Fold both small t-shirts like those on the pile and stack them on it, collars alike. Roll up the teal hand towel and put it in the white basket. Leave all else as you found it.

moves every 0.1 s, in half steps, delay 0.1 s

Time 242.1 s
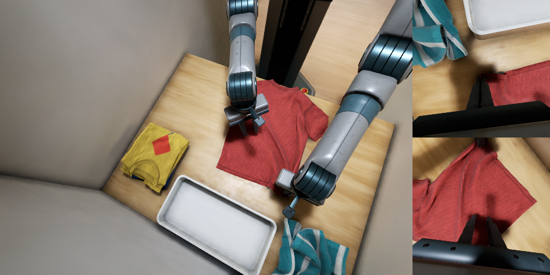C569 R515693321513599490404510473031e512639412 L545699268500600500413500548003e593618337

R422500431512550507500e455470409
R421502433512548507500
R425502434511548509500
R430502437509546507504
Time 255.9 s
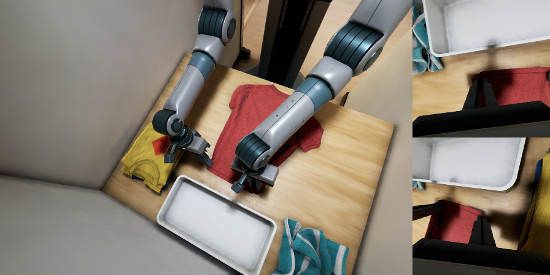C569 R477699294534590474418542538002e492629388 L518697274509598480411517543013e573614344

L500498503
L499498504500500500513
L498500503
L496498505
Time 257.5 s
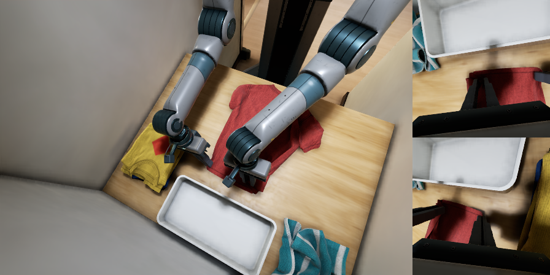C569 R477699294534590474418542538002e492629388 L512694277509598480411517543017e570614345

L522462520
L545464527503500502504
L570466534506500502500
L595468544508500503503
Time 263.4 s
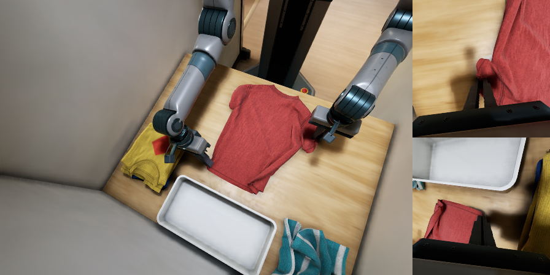C569 R477699294534590474418542538002e492629388 L576700316499600500411499546011e630640382

L495504506
L495504506500500500495
L494504508
L495504506
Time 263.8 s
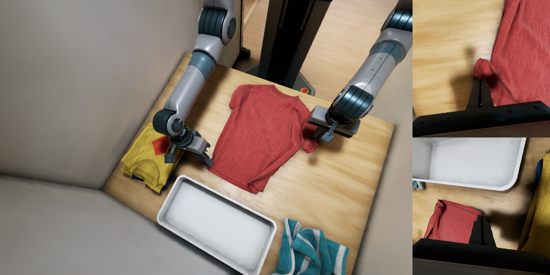C569 R477699294534590474418542538002e492629388 L576700317500600500411500546003e630640382

L495504506
hold
hold
hold
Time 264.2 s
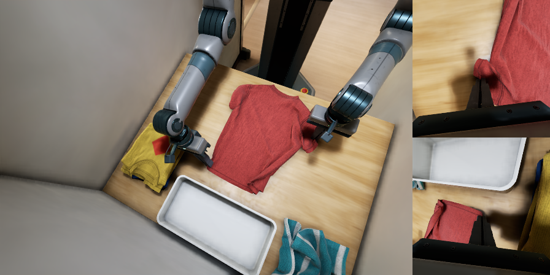C569 R477699294534590474418542538002e492629388 L575700317500600500411500546003e630640382

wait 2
L498490503500500497500
L496476505498500496500
L493464505498500493500
L492454507496500492500
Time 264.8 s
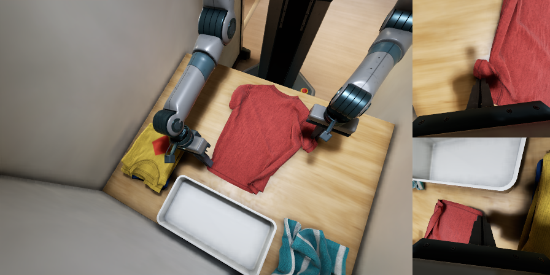C569 R477699294534590474418542538002e492629388 L575699317501600499411501546003e629640382

L486448512495500491500
L480446515496500489500
L473446522494500488500
L466448524494500488500
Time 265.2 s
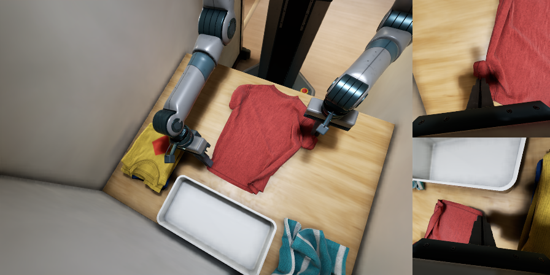C569 R477699294534590474418542538002e492629388 L572692319506600497411506546003e627640381

L461454528494500488500
L457458525495500491500e472496478
L453464527495500491500e514478417
L450472532495500491500e543458361
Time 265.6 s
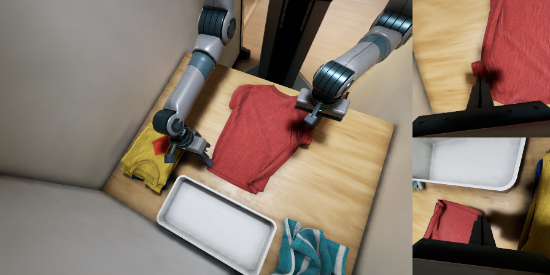C569 R477699294534590474418542538002e492629388 L566685322511599494412513545003e621641381

L452478536496500489500e542442332
L450490542497500488500e514440346
L450498545497498488500e481446376
L447508545495498486500e456460410
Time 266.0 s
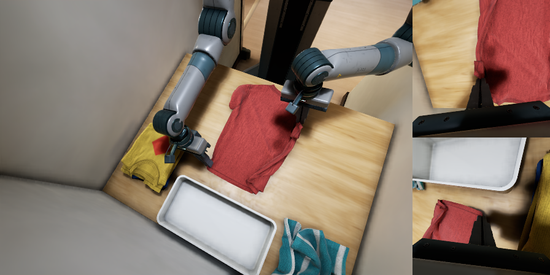C569 R477699294534590474418542538002e492629388 L559681326516598490413519545003e626634360

L447516542494498488500e441472439
L448524538494500488500e434480461
L453532534494500488500e435488482
L461538528496500489500
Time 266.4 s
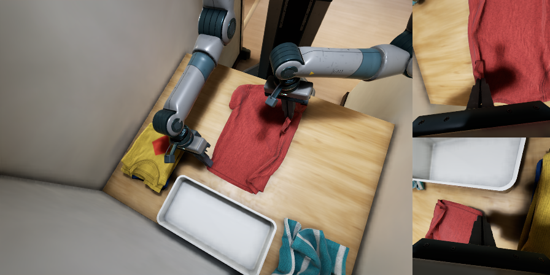C569 R477699294534590474418542538002e492629388 L550684333524596487414527544003e619629348

L467542523496500489500
L476544517495500491500
L485542513495500491500
L490540510495500493500
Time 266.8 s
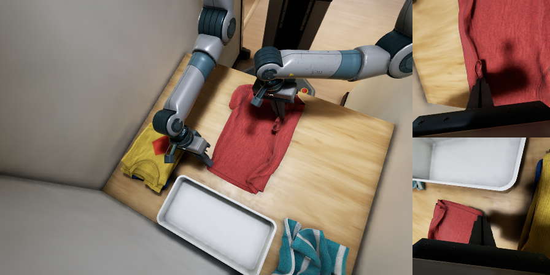C569 R477699294534590474418542538002e492629388 L544691337530594485416533543003e610629349

L495536506495500493500
L496526505
hold
hold
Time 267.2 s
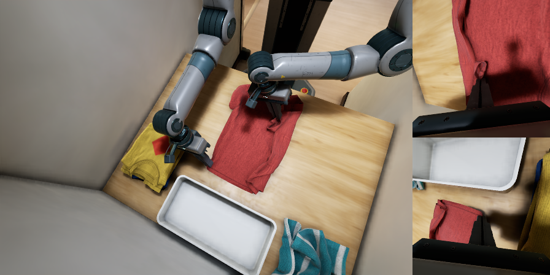C569 R477699294534590474418542538002e492629388 L543696337533593483417537542003e606629351

hold
hold
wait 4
L498498503
L493500505
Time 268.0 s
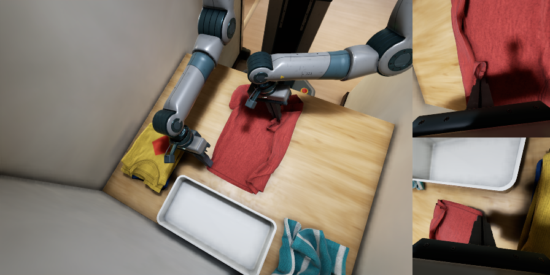C569 R477699294534590474418542538002e492629388 L543696337533593483417537542003e606630352

L489500507502500501500
L488502509502500504510
L489502507502500504505
L492502507502500504512
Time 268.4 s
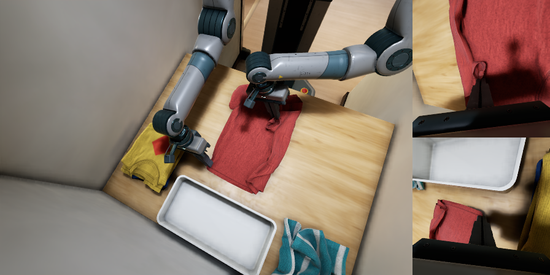C569 R477699294534590474418542538002e492629388 L542697338532593484417536542013e605630352

L495500503
L496500505502500504506
L498500503502500504500
L498498503502500504500
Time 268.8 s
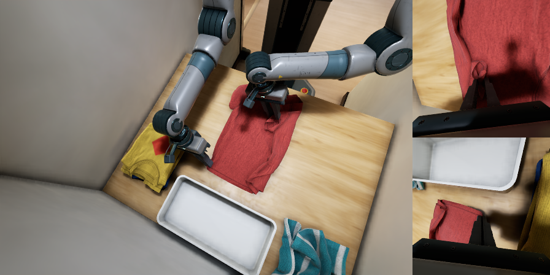C569 R477699294534590474418542538002e492629388 L541697339531594484416534543020e605630352

L493498505503500505500
L489498507502500507500
L485498509504500508500
L483498512504500508500
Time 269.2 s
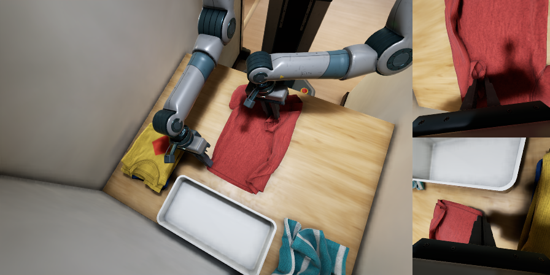C569 R477699294534590474418542538002e492629388 L539697339528595486415532543020e605630353

L483498512504500508500
L484496510504500508500
L488490509504500508500
L492482507505500509500
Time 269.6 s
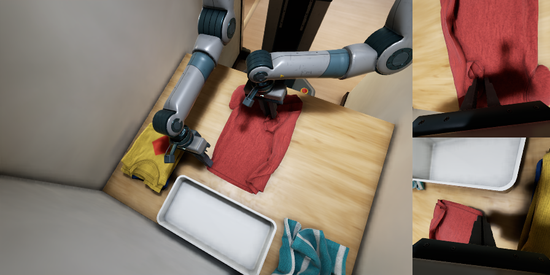C569 R477699294534590474418542538002e492629388 L537697341525596488414528544020e605630353

L493468505505500509500
L496458505504500511500
L498448503504500511500
L502444501505500509507e518492481
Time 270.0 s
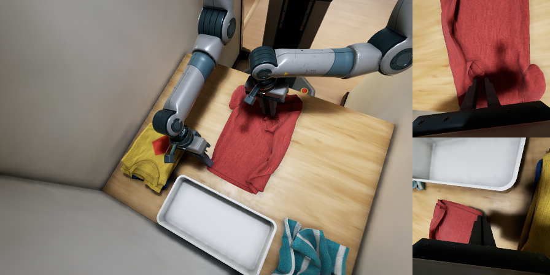C569 R477699294534590474418542538002e492629388 L535692341519598490413521544020e607630353

L502440494505500509500
L507438485507500511512
L511434473506500512500e528474448
L516434464506500512507e536458424
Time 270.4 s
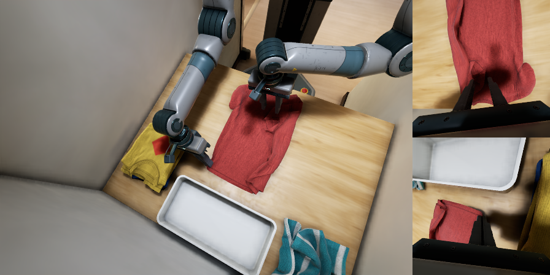C569 R477699294534590474418542538002e492629388 L535685341514599493412516545039e610629350

L514442463e534448415
L515454468505500507500e528450423
L510470480e519464446
hold
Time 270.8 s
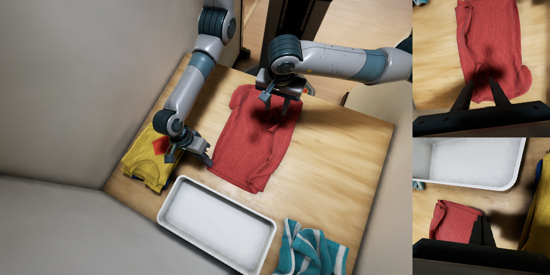C569 R477699294534590474418542538002e492629388 L538675335509600495411510545046e615623339

hold
hold
hold
hold
L500498500
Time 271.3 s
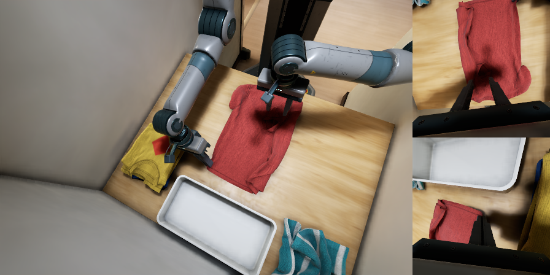C569 R477699294534590474418542538002e492629388 L538674334508600496411509545046e616621336

L500498497499502502500
L496496492499504502500
L494494485499508502500e496498499
L490490477499510502500e492500501
L486488469498514503500e489502504
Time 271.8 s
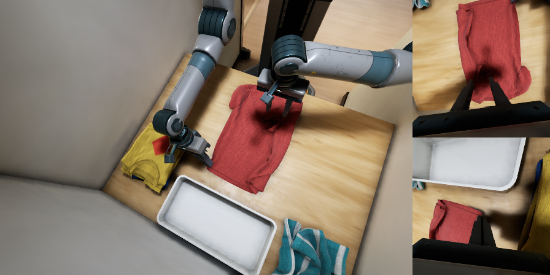C569 R477699294534590474418542538002e492629388 L538674333507600496412509546046e616620335

L482484461498518503500e489502501
L481482452496522505500e487500500
L482480442496524505500e486500502
L482478435496526505500e484500500
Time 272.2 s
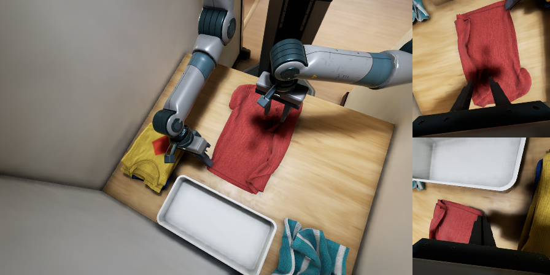C569 R477699294534590474418542538002e492629388 L535672327505600494416508554046e615621336

L481476430496530505500e482500504
L484474424495534503500e480500502
L486474420495536503500e478500503
L490474416493538502500e478500503
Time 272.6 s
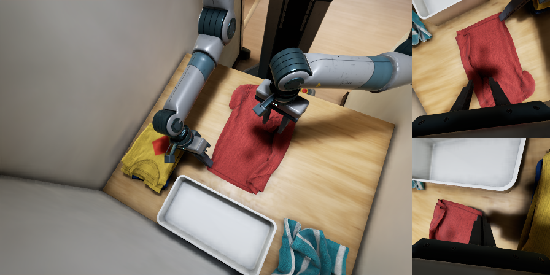C569 R477699294534590474418542538002e492629388 L532668317502600493425506566046e612621336

L494474414493540502500e478500503
L501474412494542501500e478500503
L506476411494542501500e476500504
L512478413496544499500e476500504
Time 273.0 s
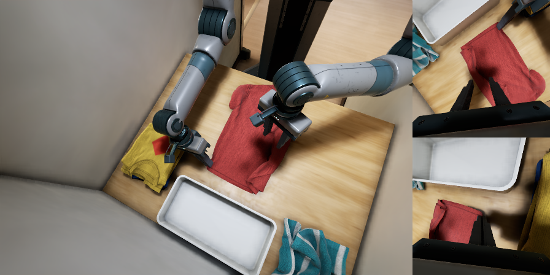C569 R477699294534590474418542538002e492629388 L531665304499599490440507580046e609621337

L517482417496544499500e475500506
L523484419498546499500e476500504
L529490424498546499500e476500504
L533492429500548497500e475500506
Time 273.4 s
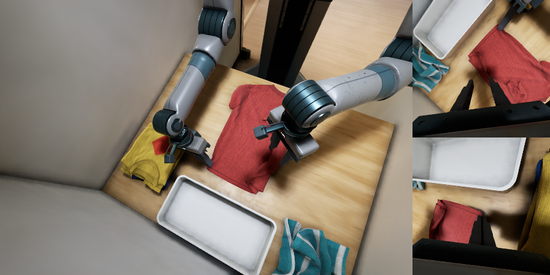C569 R477699294534590474418542538002e492629388 L533662290497599489460509591046e606621338

L536498434500548497500e477502507
L540502440500548497500e477500507
L542508446502546497500e478500506
L544510453502546497500e478500506
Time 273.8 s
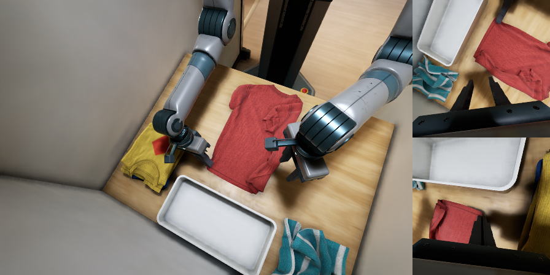C569 R477699294534590474418542538002e492629388 L538662279495599491484508598046e602621339

L544514460504544498500e478500506
L542516469504542498500e479500507
L541518474504540498500e482500506
L540520481506538499500e483500505
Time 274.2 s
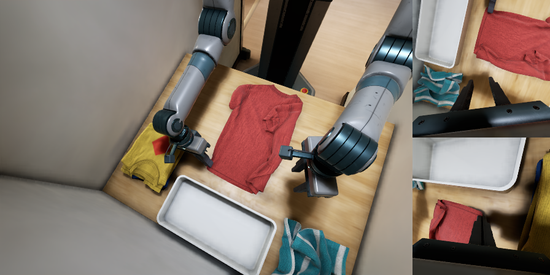C569 R477699294534590474418542538002e492629388 L544663273494600494505506600046e599621340

L537520486504538501500e483500505
L533520490504534501500e485498503
L531520493504532501500e488498503
L527520495504528501500e486498502
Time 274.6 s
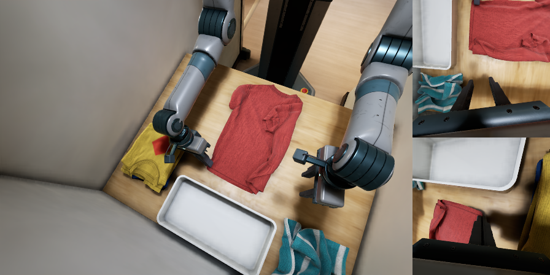C569 R477699294534590474418542538002e492629388 L550667269493600499528503596046e597622341

L524518498504524501500e489498501
L520514500504520501500e490498500
L516510502503516502500e493498499
L512508501502512501500e494498498
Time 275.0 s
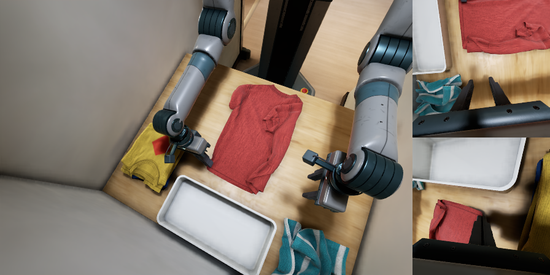C569 R477699294534590474418542538002e492629388 L554670269493600503541501591046e596622342

Le494496498
L504502501500504500500
hold
hold
